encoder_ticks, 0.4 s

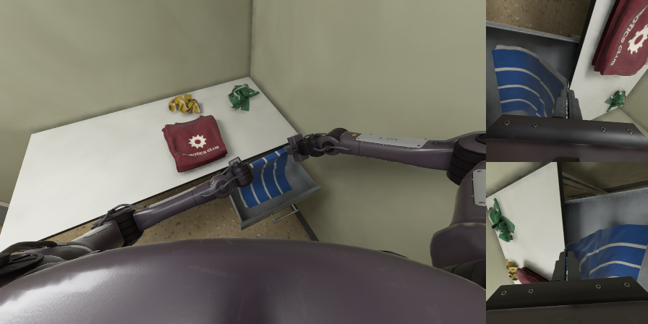R joints 80 50 -117 88 -19 -12 7, 604 -214 929, 53 26 -81, -73 -35 -59, 2. L joints 25 23 -67 100 6 -79 2, 490 16 927, 57 5 -82, 71 49 52, 2. Torso joints 868. Base. Head 0 57. Camera 126 -1 1565, 54 0 -84, 0 -100 0
2960,2612,716,3055,1829,1909,2130,2,2337,2304,1287,3185,2112,1155,2075,2,868,0,0,2048,2049,2701

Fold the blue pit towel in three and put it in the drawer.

2956,2565,709,2999,1828,1928,2146,4,2330,2290,1321,3148,2090,1170,2056,0,869,0,0,2048,2049,2700
